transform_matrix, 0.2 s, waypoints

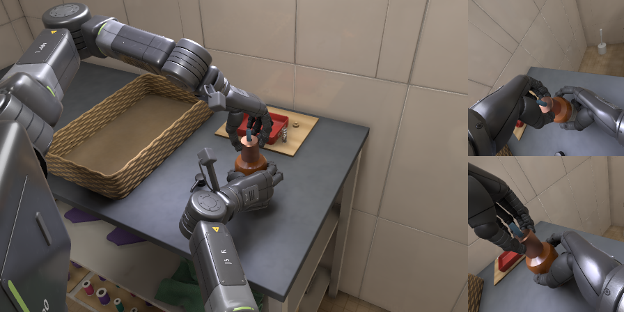R 420 319 893, 14 90 -41, 99 -16 0, 64, tips 16 8 124, 25 87 125, 7 88 125, -10 43 56, -22 42 51. L 421 319 971, 0 0 -100, -99 -12 0, 32, tips 14 -22 124, 22 -69 126, 4 -70 125, -12 -62 122, -28 -64 109. Base. Camera 261 -326 1472, 15 77 -63, 97 -24 -7
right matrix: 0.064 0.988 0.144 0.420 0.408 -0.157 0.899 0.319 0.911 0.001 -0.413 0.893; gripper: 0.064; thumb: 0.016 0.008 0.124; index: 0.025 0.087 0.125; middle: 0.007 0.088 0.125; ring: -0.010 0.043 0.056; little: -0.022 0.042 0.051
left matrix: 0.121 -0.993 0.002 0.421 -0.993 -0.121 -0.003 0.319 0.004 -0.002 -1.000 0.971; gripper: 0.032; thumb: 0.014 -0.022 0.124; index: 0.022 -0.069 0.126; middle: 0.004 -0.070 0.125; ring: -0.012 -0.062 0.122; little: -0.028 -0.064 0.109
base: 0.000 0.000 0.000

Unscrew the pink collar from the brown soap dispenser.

right matrix: 0.070 0.986 0.153 0.422 0.421 -0.168 0.891 0.318 0.904 0.002 -0.427 0.888; gripper: 0.050; thumb: 0.017 0.057 0.111; index: 0.022 0.062 0.122; middle: 0.005 0.062 0.119; ring: -0.010 0.042 0.056; little: -0.022 0.041 0.051
left matrix: 0.866 -0.500 0.000 0.422 -0.500 -0.866 -0.003 0.320 0.002 0.002 -1.000 0.972; gripper: 0.018; thumb: 0.017 -0.044 0.118; index: 0.020 -0.054 0.122; middle: 0.005 -0.061 0.122; ring: -0.012 -0.063 0.122; little: -0.028 -0.065 0.110
